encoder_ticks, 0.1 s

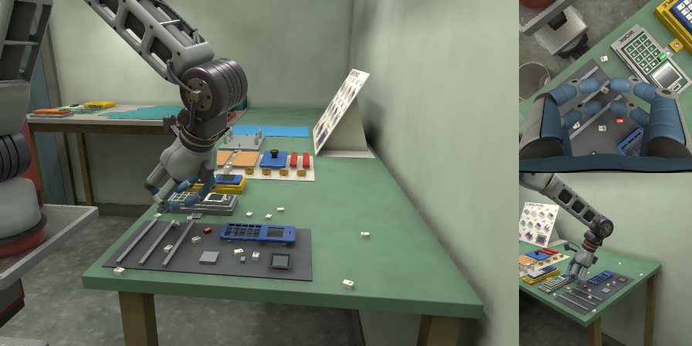R joints 13 26 105 13 78 -71, 734 -42 879, -40 33 -86, 62 78 1, 12, tips 18 -14 130, 18 14 131, -18 14 130, -18 -14 131. Torso joints 263. Base. Camera 963 -663 1141, -11 95 -31, 99 12 0
2201,2340,3242,2198,2939,1238,12,18,-14,130,18,14,131,-18,14,130,-18,-14,131,263,0,0,2048

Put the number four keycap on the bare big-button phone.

2214,2357,3210,2068,2957,1052,13,18,-14,130,18,14,131,-18,14,131,-18,-14,131,263,0,0,2048
